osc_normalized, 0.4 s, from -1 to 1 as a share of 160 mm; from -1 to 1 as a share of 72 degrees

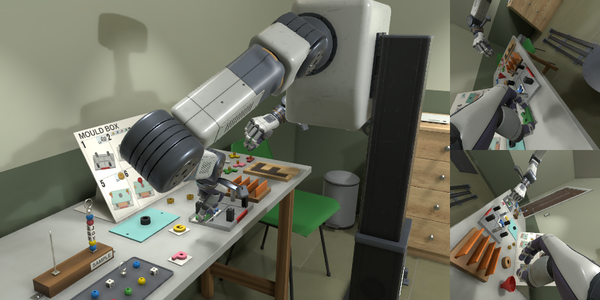R 394 -287 155, 50 26 -83, 5 94 33, 15, tips 15 32 125, 24 61 125, 6 62 125, -10 40 66, -22 39 60. L 320 144 87, 37 4 -93, -4 100 3, 17, tips 15 -24 124, 15 -70 125, 7 -43 68, -10 -40 61, -21 -40 55. Base. Camera -198 970 574, 46 -83 -30, -87 -49 1

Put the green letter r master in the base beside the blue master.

[0.000, 0.000, 0.000, 0.000, 0.000, 0.000, 0.69, 0.000, 0.000, 0.000, 0.000, 0.000, 0.000, 0.000, 0.000, 0.000, 0.000, 0.000, 0.000, 0.000, 0.000, 0.000, 0.125, -0.328, 0.138, 0.002, 0.064, -0.359, 0.95, 0.000, 0.000, 0.000, 0.000, 0.000, 0.000, 0.000, 0.000, -0.018, 0.001, -0.007, -0.016, -0.006, -0.004, -0.015, 0.000, 0.000, 0.000]
